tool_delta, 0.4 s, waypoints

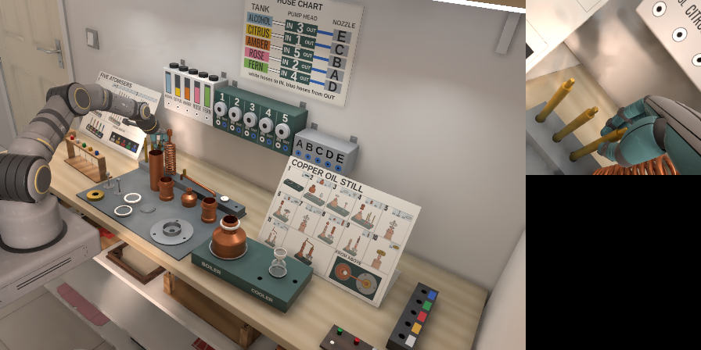R -336 708 1393, 0 100 0, 51 0 86, 4, tips 13 32 104, 21 49 105, 6 46 105. Base. Camera 1590, 4 49 87, 100 -9 0

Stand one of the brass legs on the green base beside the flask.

R501501340500500500496t501511496i498494498m500495498
